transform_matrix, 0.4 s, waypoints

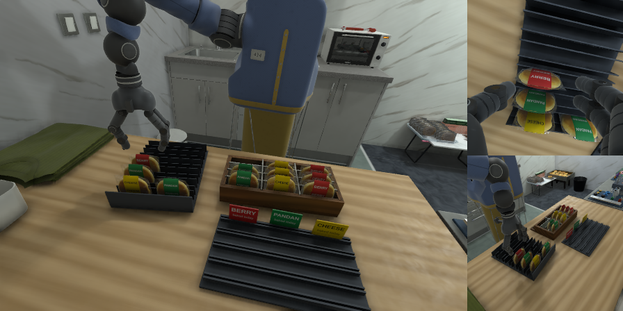R 711 -264 141, 0 1 -100, -41 91 1, 86, tips 0 -54 176, 15 53 178, -15 54 178. Base. Camera 1167 159 503, -79 -23 -57, -31 95 5
matrix: -0.913 -0.408 -0.001 0.711 -0.408 0.913 0.012 -0.264 -0.004 0.012 -1.000 0.141; gripper: 0.086; thumb: 0.000 -0.054 0.176; index: 0.015 0.053 0.178; middle: -0.015 0.054 0.178
base: 0.000 0.000 0.000

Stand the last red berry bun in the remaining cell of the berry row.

matrix: -0.912 -0.411 0.003 0.713 -0.411 0.912 0.007 -0.275 -0.006 0.005 -1.000 0.130; thumb: 0.000 -0.055 0.176; index: 0.015 0.052 0.178
